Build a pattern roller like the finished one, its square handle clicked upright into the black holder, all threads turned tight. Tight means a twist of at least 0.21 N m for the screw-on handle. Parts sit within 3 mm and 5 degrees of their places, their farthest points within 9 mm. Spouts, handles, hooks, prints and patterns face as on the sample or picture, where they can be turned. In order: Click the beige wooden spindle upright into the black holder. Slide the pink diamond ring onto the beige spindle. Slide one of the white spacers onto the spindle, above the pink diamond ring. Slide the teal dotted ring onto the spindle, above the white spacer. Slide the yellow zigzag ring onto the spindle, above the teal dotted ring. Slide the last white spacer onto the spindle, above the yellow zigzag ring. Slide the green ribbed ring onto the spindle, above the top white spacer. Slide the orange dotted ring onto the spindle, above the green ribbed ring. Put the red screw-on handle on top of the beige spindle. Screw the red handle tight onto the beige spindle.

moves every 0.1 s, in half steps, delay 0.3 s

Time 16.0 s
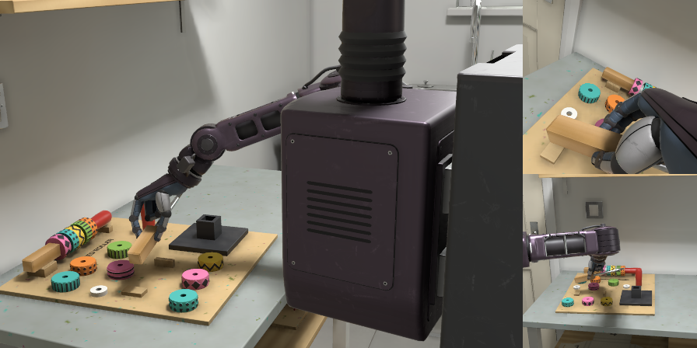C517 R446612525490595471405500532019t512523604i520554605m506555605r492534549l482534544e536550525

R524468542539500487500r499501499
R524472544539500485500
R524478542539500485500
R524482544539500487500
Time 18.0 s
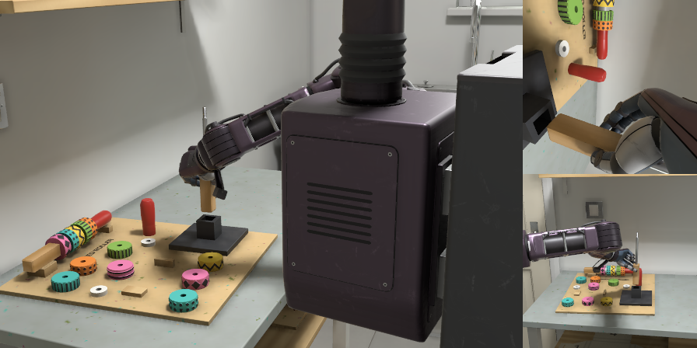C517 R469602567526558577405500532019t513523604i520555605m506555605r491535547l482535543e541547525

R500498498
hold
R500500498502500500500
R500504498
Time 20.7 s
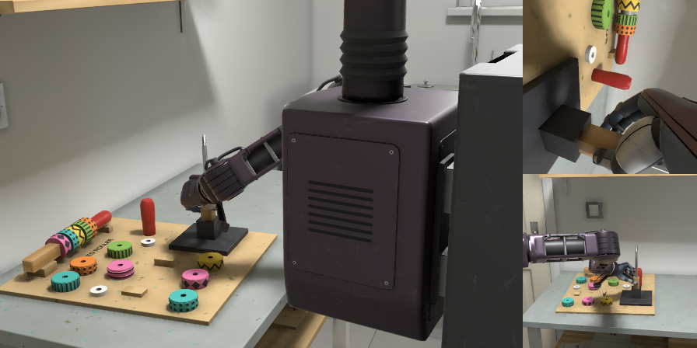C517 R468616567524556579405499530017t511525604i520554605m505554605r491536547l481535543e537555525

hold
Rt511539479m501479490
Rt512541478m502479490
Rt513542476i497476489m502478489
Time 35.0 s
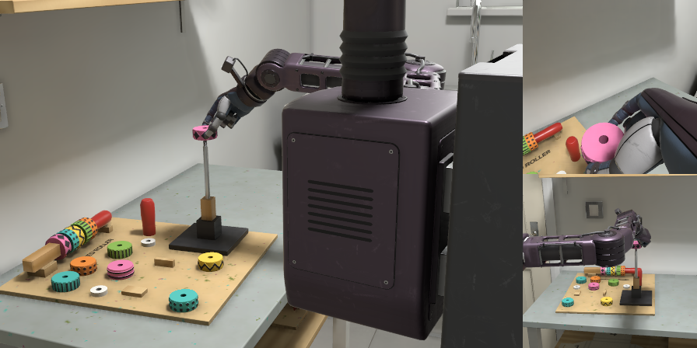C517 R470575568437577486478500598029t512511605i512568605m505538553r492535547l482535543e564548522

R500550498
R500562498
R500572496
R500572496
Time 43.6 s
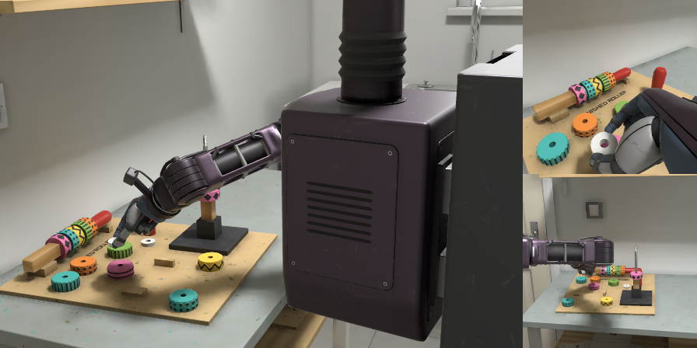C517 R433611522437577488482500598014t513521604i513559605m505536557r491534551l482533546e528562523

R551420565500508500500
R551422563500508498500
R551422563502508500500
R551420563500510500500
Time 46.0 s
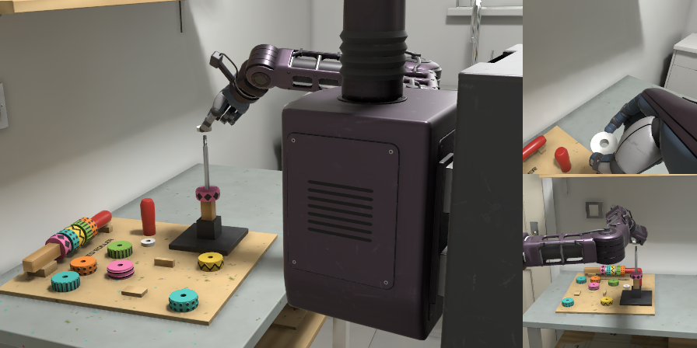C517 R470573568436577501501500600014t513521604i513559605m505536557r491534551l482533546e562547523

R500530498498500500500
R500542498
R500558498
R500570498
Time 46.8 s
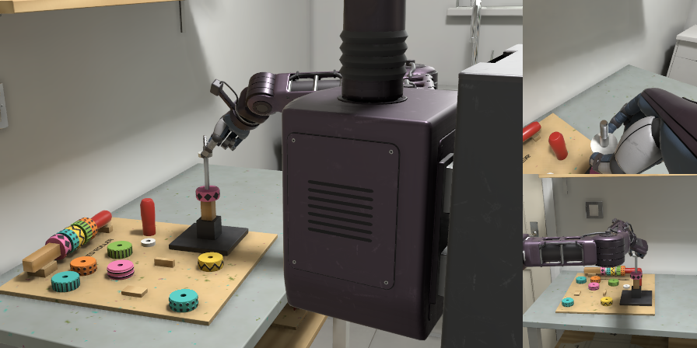C517 R470588568437577499501503600014t513521604i513559605m505536557r491534551l482533546e561550523

R500544496
R500524498
R500508498
hold
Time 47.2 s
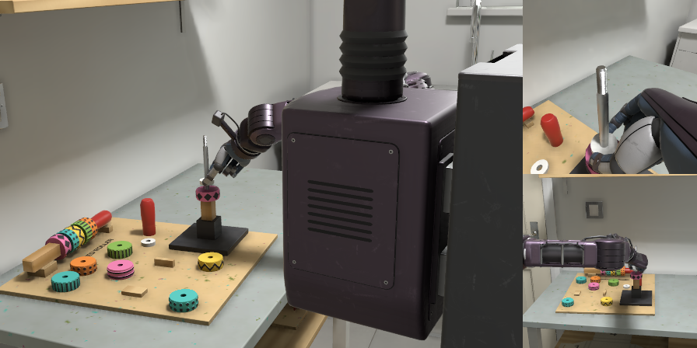C517 R470602568436577499501503600014t513521604i513559605m505536557r491534551l482533546e560554523

hold
hold
hold
Rt500502500i500498500
Rt500499500i500499500
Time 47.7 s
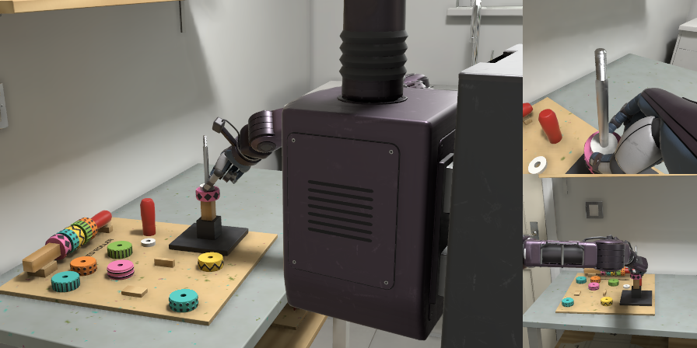C517 R470604568436577499501502600014t513521604i513559605m505536557r491534551l482533546e560554523

Rt500498500i500502500
Rt500498500
Ri500502500
hold
R510496499t500488500i500514500m500500501r500500501l500500501
R530488499500496500500t500484500i500520500m500500503r500500502
R551480492500492500500i500519499m500500504r500500503l500500501
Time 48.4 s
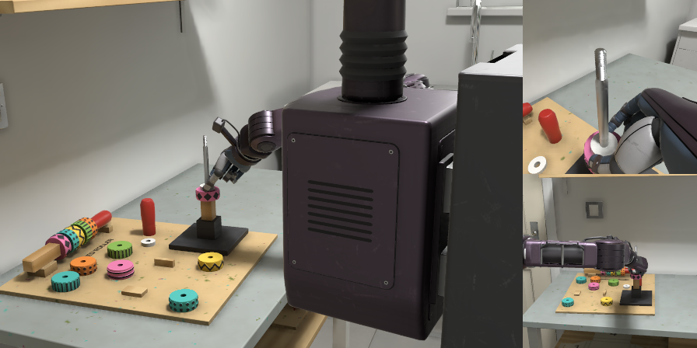C517 R470604568436577499501502600017t513519604i513561605m505536557r491534551l482533546e560554523

R562474477500484500500i500505500r500499502l500500501
R548476450500478500500t499497500i499497500m500500502r500500502l500500501
R521484420502472500500r500500502l500500501
R493494397502468500500l501500501
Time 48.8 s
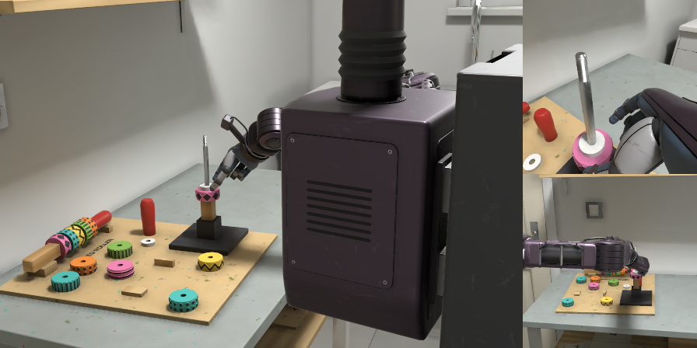C517 R475602568437577497499502600040t513505604i513579605m505536560r491534553l482533547e565553522

R480500386500466500500i500499500l501500501
R476500384500466502500
R476500384500466502500l500500501
R478508386500466500500
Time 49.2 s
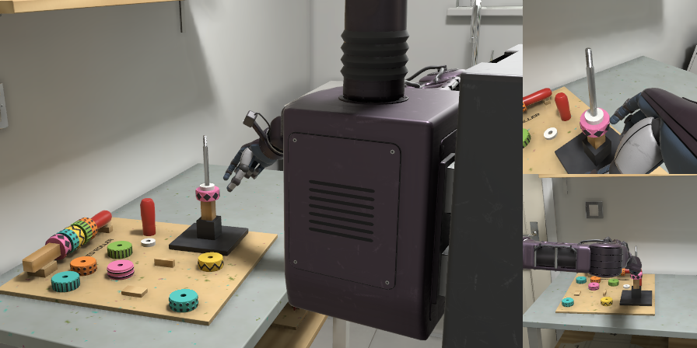C517 R481599554438577487482501598042t512502604i512577605m505536562r491534555l482533548e576552518

R477520392500466500500
R478542404500468500500
R481568420500470500500
R486586431500470500500
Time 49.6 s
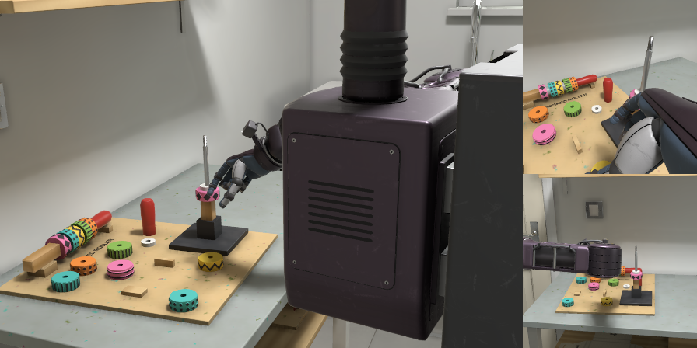C517 R477599533441577475462501593041t512502604i512576605m505536562r491534556l482533549e577552517

R487592439500472502500e456524516
R490580449500476500500
R491558463500482500500
R496534478500490500500
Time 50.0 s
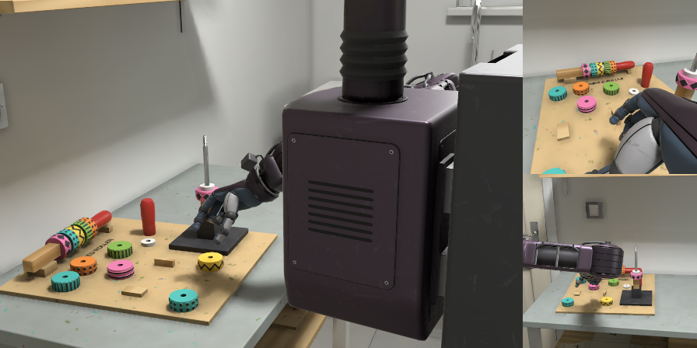C517 R473611513449577462441500581041t512502604i512576605m505536562r491534556l482533550e572555519

R499514490
hold
hold
hold
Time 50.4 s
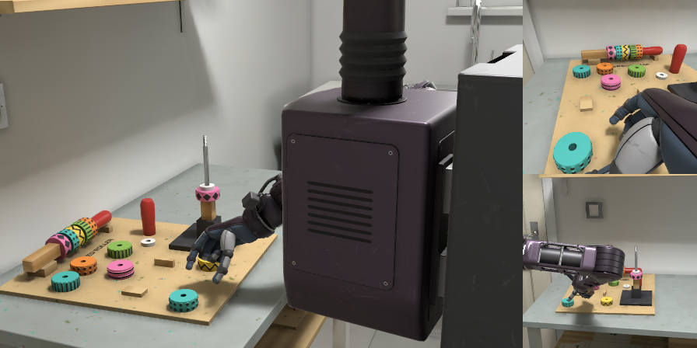C517 R471623506453577456431500573041t512502604i512576605m505536562r491534556l482533550e565559521

hold
hold
R498498500
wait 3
R493504491
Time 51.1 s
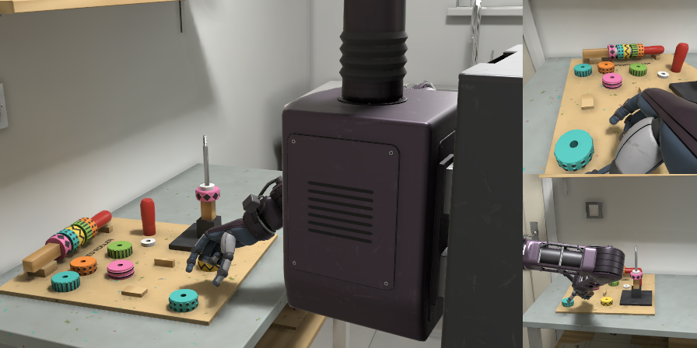C517 R471624505454577456431500572041t512502604i512576605m505536562r491534556l482533550e565559521

R485508483
R474516474
R469520467
R471526469
R478524476t500505500i500494500
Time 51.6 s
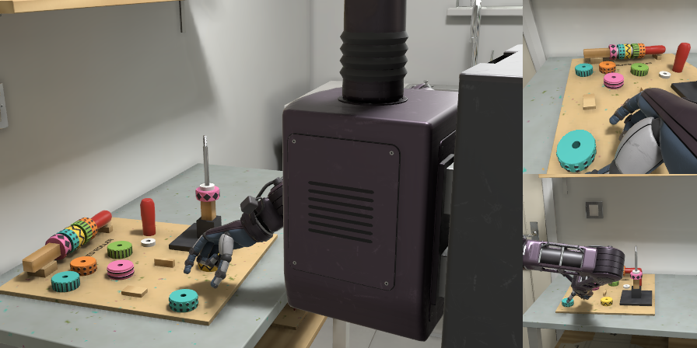C517 R470625504454577456431500572041t512502604i512576605m505536562r491534556l482533550e564560522

R487522485t500511500
R493518491i500494500
Rt500503500i500494500
Rt500498500i500497500
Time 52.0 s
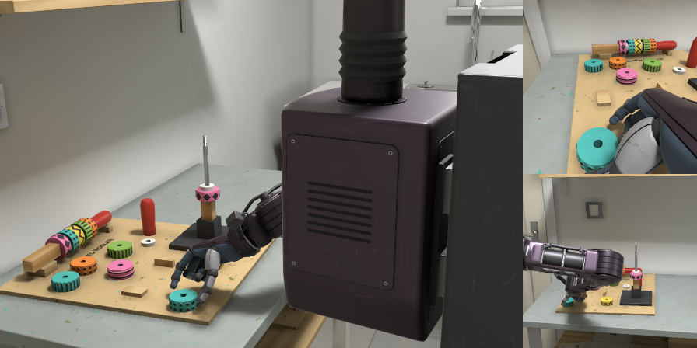C517 R465630499454577456431500572040t512503604i512575605m505536562r491534556l482533550e556565522

Rt500504500i501492500m500500499r500500499
R500498498t500511499i501489499m500500497r500500497l501500498
R500488498t501514499i501488499
R500474498500502500500t501516498i501487498m500500497
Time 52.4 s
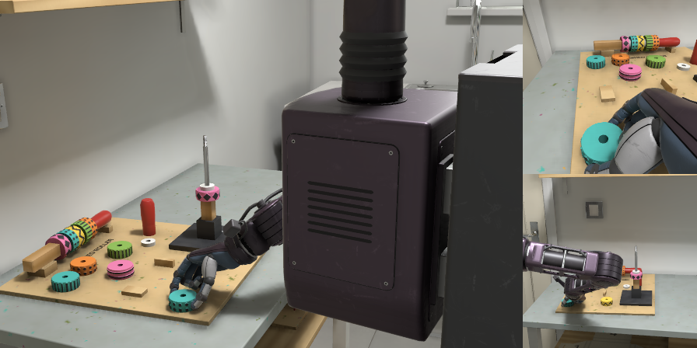C517 R464632498454577456431500572031t513509605i512569605m505536562r491534556l482533550e555567522

R499454506500508500500i501486498m500500497r500500498l500500498
R502438518500514500500r500500498
R505426539500520500500m500500497r500500498l500500498
R505422557500524500500
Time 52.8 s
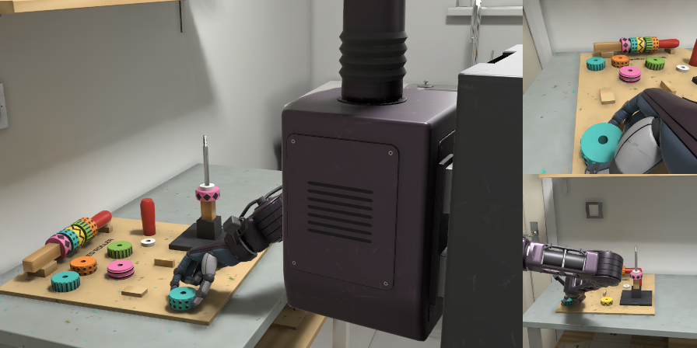C517 R464630498453577456431500573029t512510605i512567605m505536559r491534553l482533548e556566523

R506422569500528500500t501514498m500500498r500500498l501501498
R506422575500530500500
R507422577500530500500m500501498r500501498l500501498
R505420577500530500500
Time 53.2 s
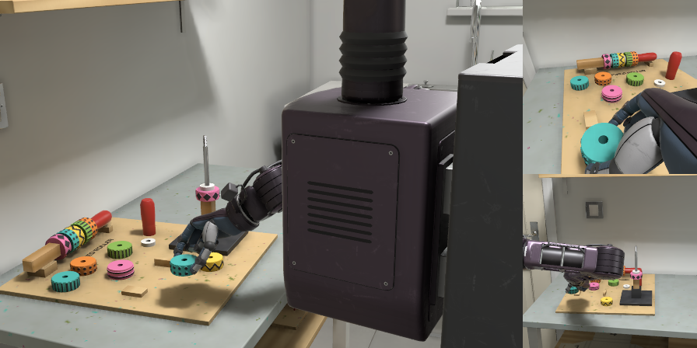C517 R465616505448577462441500581029t512511605i512567605m505536555r492534551l482533546e561559522

R505420577502530500500
R505420577502532500500r500501499
R505420577500532500500
R505420577500532500500
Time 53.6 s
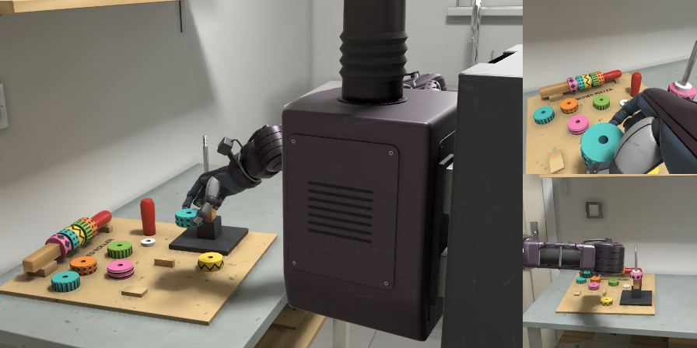C517 R466600521442577473459501591029t512511604i512567605m505537553r492534549l482535544e567554521

R505420577500530500500
R505424577502530500500
R505436579502530500500t500515498r500501499
R507452581502530500500
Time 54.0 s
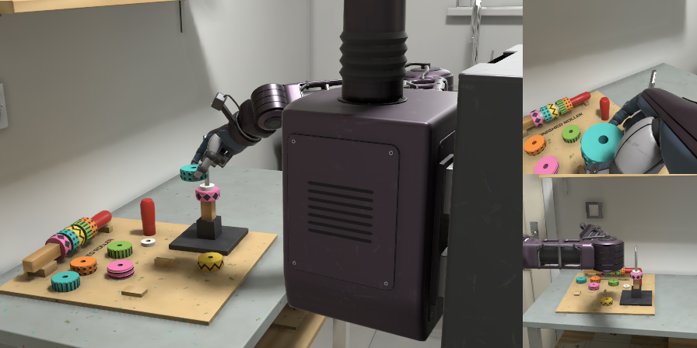C517 R467585538437577487480501598029t513511604i512567605m505537553r492535548l482535543e567551521

R507474581500526500500
R505494577500522500500
R503504558502518500500
R503504536502512500500
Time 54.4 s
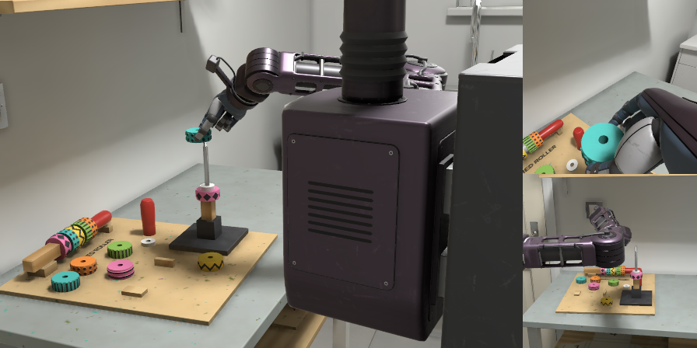C517 R468572555436577500500500600029t512511604i512567605m505537553r492536547l482535543e563549522

R503502514
hold
R500498498
hold
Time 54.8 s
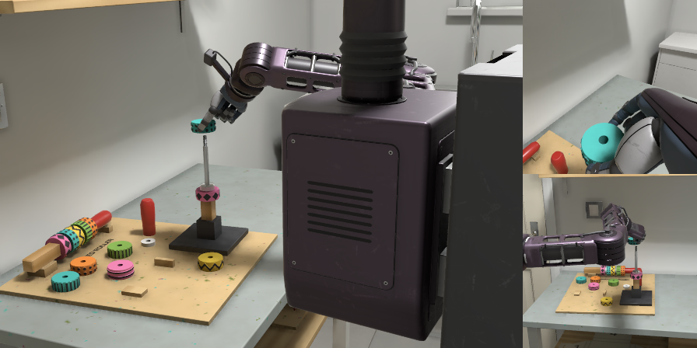C517 R469571567436577507512500599029t512511604i512567605m505537553r492536547l482535543e560549523

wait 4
R500498496
hold
hold
hold
R500506498
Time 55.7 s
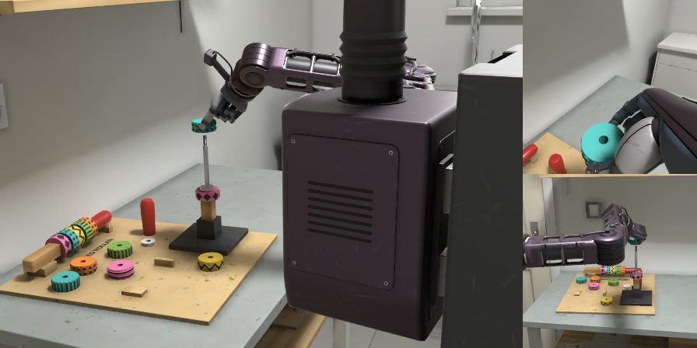C517 R470571568436577508513500599029t512511604i512567605m505537553r492536547l482535543e560549523

R500512498
R500522498
R500532498
R500550498
R500564498
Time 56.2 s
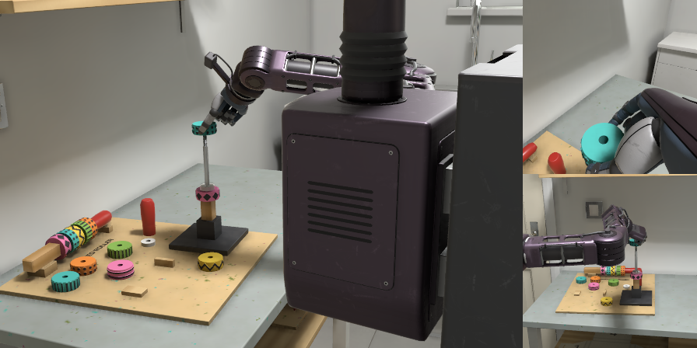C517 R470573568436577508513500599029t512511604i512567605m505537553r492536547l482535543e560549523

R500576498
R500580496
R500574496
R500566496
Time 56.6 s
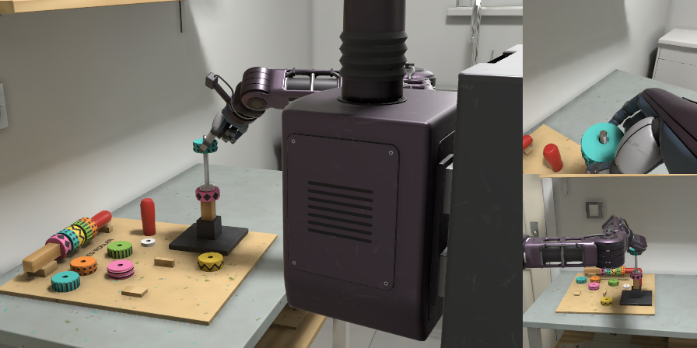C517 R470584568436577508513500599029t512511604i512567605m505537553r492536547l482535543e560551523

R500544496
R500524496
R500510498
hold
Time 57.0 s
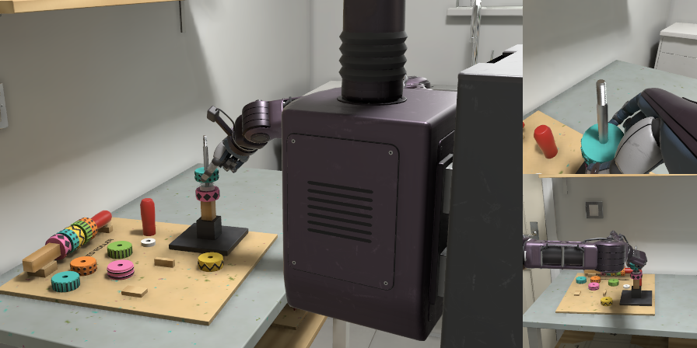C517 R470599568436577508513500599029t512511604i512568605m505537553r492536547l482535543e560555523

hold
Rt501511499i501489499
Rt500504500i500496500
Rt500499500i500501500
Rt500497500i500503500
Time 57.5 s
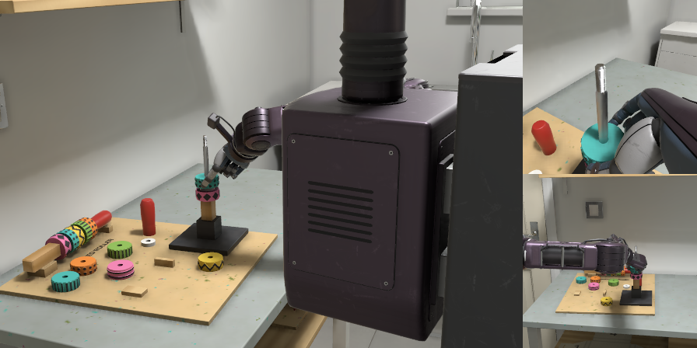C517 R470601568436577508513500599031t512510605i512569605m505537553r492536547l482535543e559556523

Rt500496500i500504500
hold
Rm500499503r500500501l500500501
Rm500500505r500497503l501498502
R502496496t500496500i500504500m500500505r500498505l500499504
R519490494m500500505r500499503l500499503
R541484491m500500504r500500502
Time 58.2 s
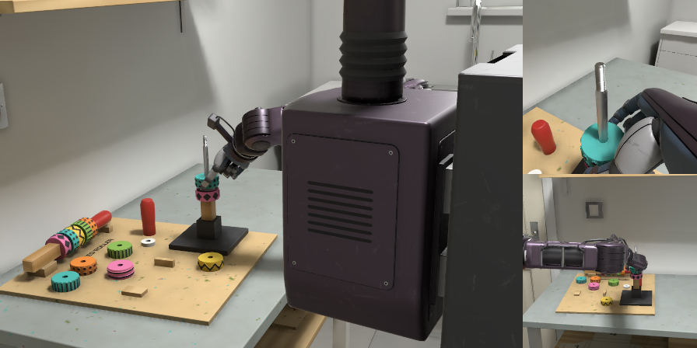C517 R470601568436577508513500599036t512506605i512573605m505537554r492536547l482535543e559556523

R560484483500494498500m500500503r500500502l500500501
R562492475500486496500i501500500m500500502l500500501
R543514462500476496500r500500502l500500501
R520538454501468494500r500500502l500500501
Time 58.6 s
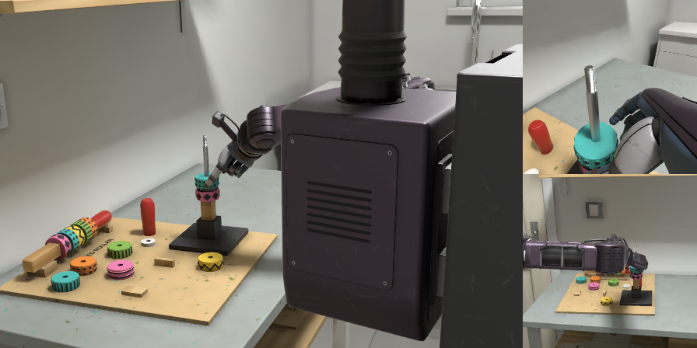C517 R474600568436577508513500599041t512503605i512576605m505537560r492534552l482533547e563555522

R500554448501462492500l500500501
R493560445501460492500l501500502
R491562443501460492500r500500501
R491562443503462494500
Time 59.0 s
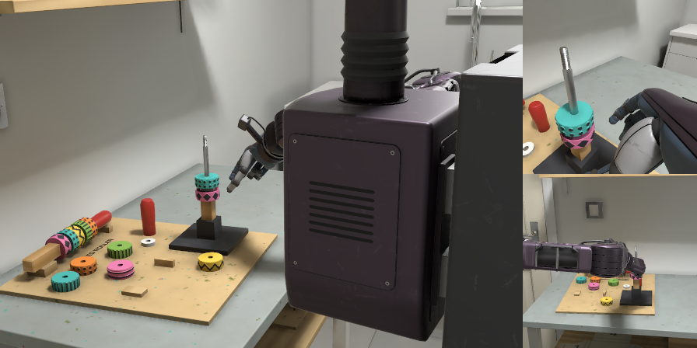C517 R483602561438578499498499600041t512502605i513576605m505537562r492534554l482533548e573553519

R491560445503462494500
R492554449501464494500
R493542461501472494500
R496526474500482496500
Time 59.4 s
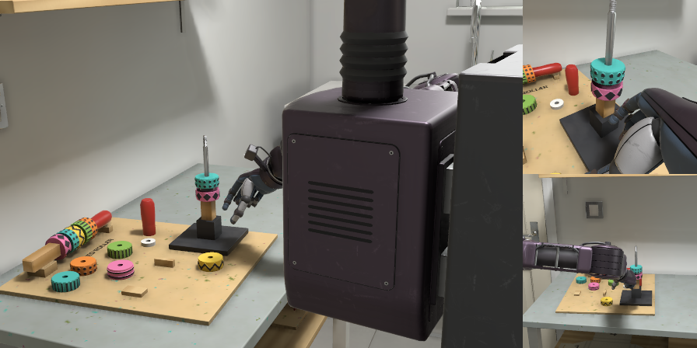C517 R481615549445582484471499596041t512502605i513576605m505537562r492534555l482533550e573555519

R499514486
hold
hold
hold
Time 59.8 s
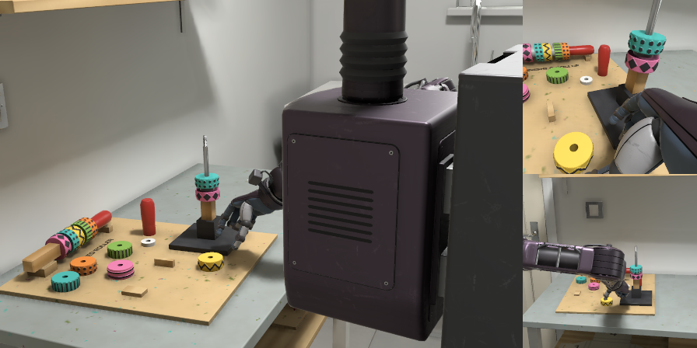C517 R480623541452584474453500588041t512502605i513576605m505537562r492534556l482533550e571557519

hold
hold
R498500500
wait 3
R487506491
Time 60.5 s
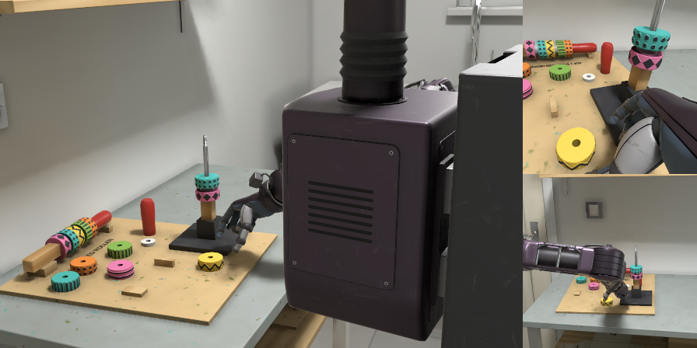C517 R480624541452584474452500588041t512502605i513576605m505537562r492534556l482533550e571557519

R473514484
R464524479e465514511
R464530479t500505500i499494500
R471528483t500511500i499489500
R485524489t500501500i500497500
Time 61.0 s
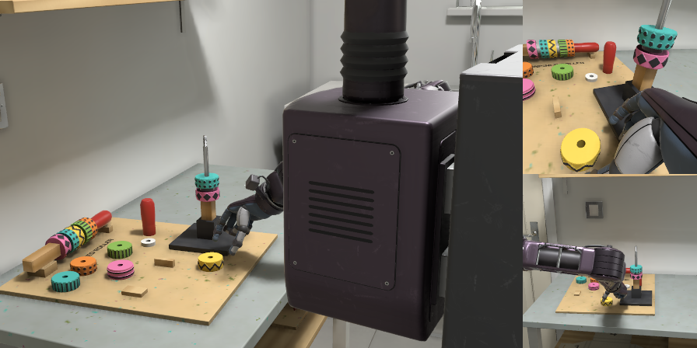C517 R478625540452584474452500588041t512502605i513576605m505537562r492534556l482533550e569558520

R495514494t501506500i501494500m500500499r500500499l500500499
Rt501510499i502489499m500500497r500500497l500500498
R500500498t501514499i501487499
R500498498t500514498i501486498m500500497l500500498
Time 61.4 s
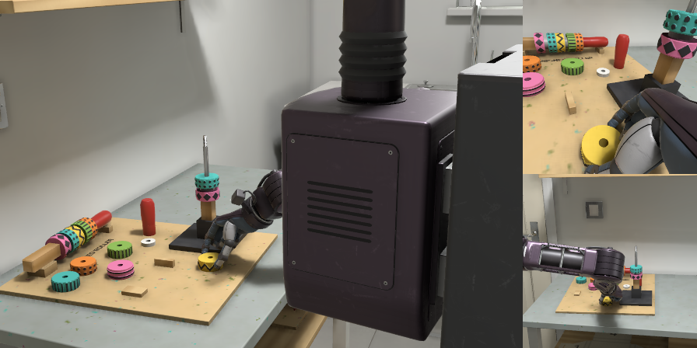C517 R472631537452584474452500588032t512508605i512569605m505537562r492534556l482533550e563562522

R500486498500498500500t501514498i501485498m500500497r500500498l501500498
R500470500r500500498
R500448502m500500497r500500498l500500498
R499428508500498498500r500500498l500500498
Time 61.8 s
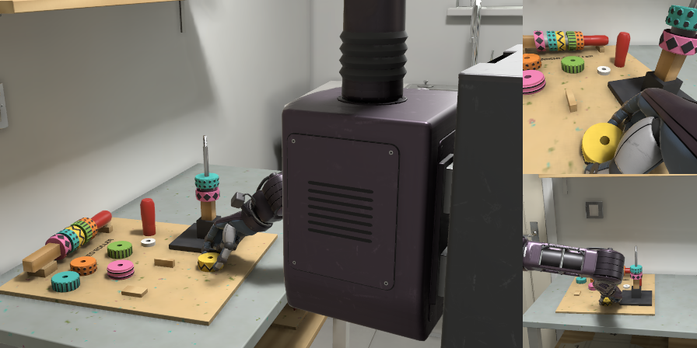C517 R472632536452584474452500588029t513510605i513567605m505537559r492534553l482533548e563562522

R497410516500496500500
R496400524500496500500m500500498r500500498l500501498
R495392530500494500500
R495390532500494500500
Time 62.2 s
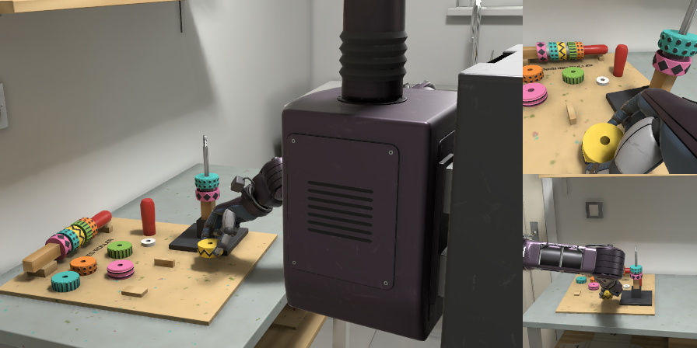C517 R472623537453584473451500587029t513510604i513567605m505537556r492534550l482533545e565558521

R495390532500494500500m500501499r499501499l500501499
R495388534500494500500
R495388534500494500500
R495392534500494500500
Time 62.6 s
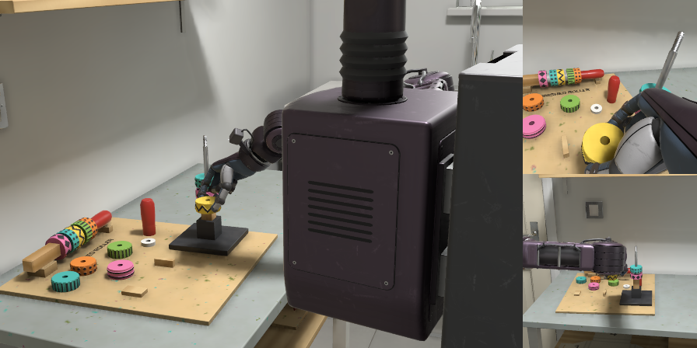C517 R472602543454584472448500585029t513510604i513567605m505537554r492534549l482534544e569553520

R495410540r500501499
R494430552500496500500
R492462566500496500500e459486509
R492486572502496500500e459488509
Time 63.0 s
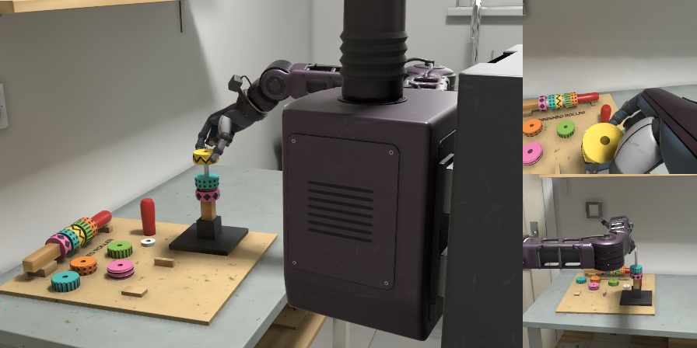C517 R471580551455584470445500583029t513510604i513567605m505538553r491534548l482535543e567550521

R493500558502498500500
R495504538
R498502518
R502500504502500500500
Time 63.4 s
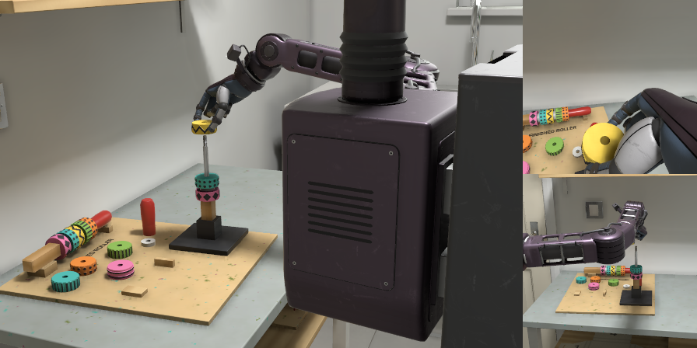C517 R470570563456584468442500582029t513510604i513567605m505538553r491535547l482535543e559547523

hold
hold
hold
hold
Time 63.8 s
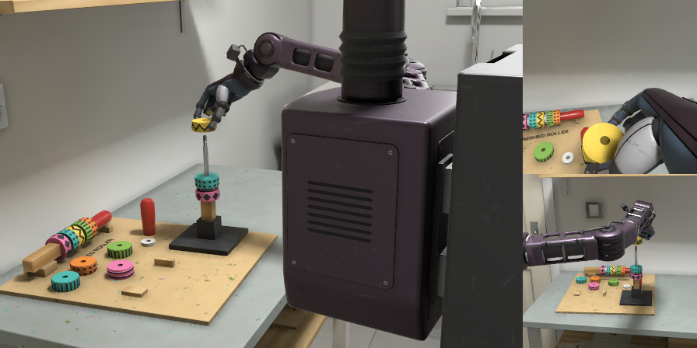C517 R469571569456584468442500581029t513510604i513567605m505538553r491535547l482535543e556547524

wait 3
R500500498500496500500
R500504498500494500500
R498512498500494500500
R498520498500496500500
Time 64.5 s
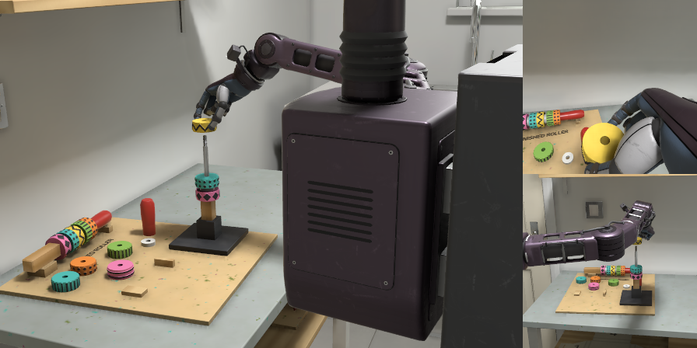C517 R469571569456584468442500581029t513510604i513567605m505538553r491535547l482535543e556547524

R498532498
R500544498
R500562496
R500570496
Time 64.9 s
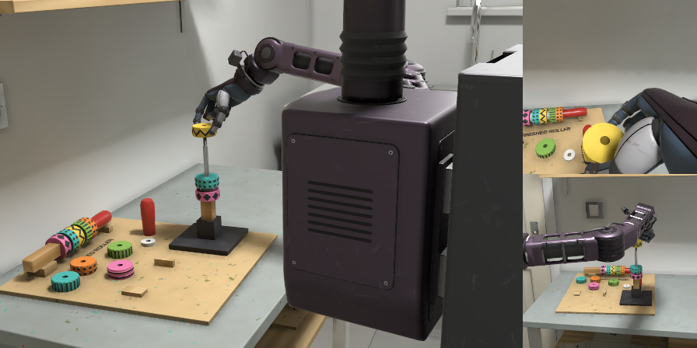C517 R469575569457584467439500579029t513510604i513567605m505538553r491535547l482535543e555548524

R500572498
R500564498
R500546496
R500524496
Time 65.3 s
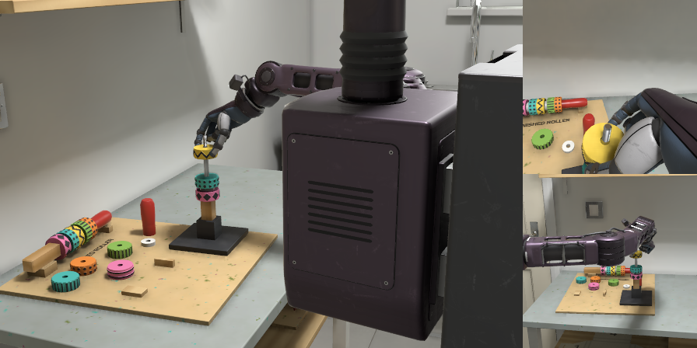C517 R469587569457584467439500579029t513510604i513567605m505538553r491535547l482535543e556551524

R500510496
hold
hold
Rt500511499i501489499r500501500
